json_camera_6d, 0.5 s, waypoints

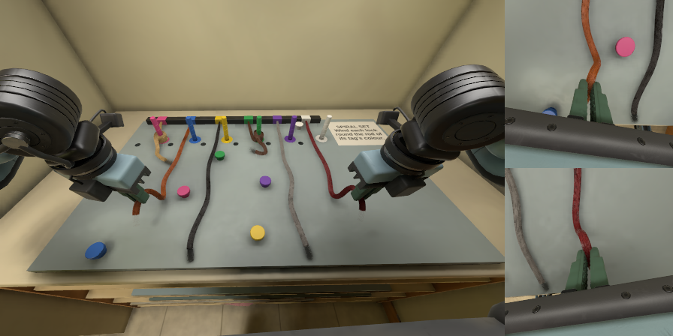R 231 55 358, 0 58 82, 99 -10 8, 6. L -238 60 354, 0 57 82, 98 14 -10, 6. Base. Head -3 47. Camera 1195, 0 -68 -73
{"right": {"position": [0.231, 0.055, 0.358], "rotation": [-0.130, -0.809, 0.574, 0.992, -0.104, 0.077], "gripper": 0.006}, "left": {"position": [-0.238, 0.060, 0.354], "rotation": [0.174, -0.810, 0.560, 0.985, 0.141, -0.102], "gripper": 0.006}, "base": [0.000, 0.000, 0.000], "head": [-0.052, 0.822]}

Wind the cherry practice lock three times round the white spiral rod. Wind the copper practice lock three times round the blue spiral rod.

{"right": {"position": [0.239, -0.048, 0.420], "rotation": [-0.035, -0.872, 0.488, 0.999, -0.028, 0.021], "gripper": 0.000}, "left": {"position": [-0.227, -0.039, 0.415], "rotation": [0.073, -0.914, 0.400, 0.997, 0.064, -0.037], "gripper": 0.000}, "base": [0.000, 0.000, 0.000], "head": [-0.054, 0.819]}
